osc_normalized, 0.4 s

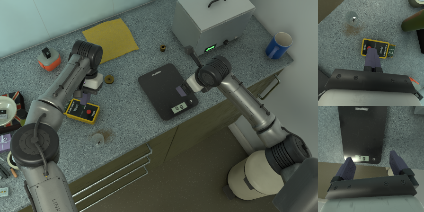R 675 -6 1029, 27 25 -93, 68 -73 0, 88. L 606 360 1021, -45 14 -88, 30 95 0, 0. Base. Camera 196 178 1870, 42 -8 -91, -1 -100 8

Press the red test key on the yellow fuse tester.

[0.000, 0.000, 0.000, 0.000, 0.000, 0.000, -0.88, 0.026, -0.007, 0.090, -0.001, -0.007, 0.001, -0.18, 0.000, 0.000, 0.000]
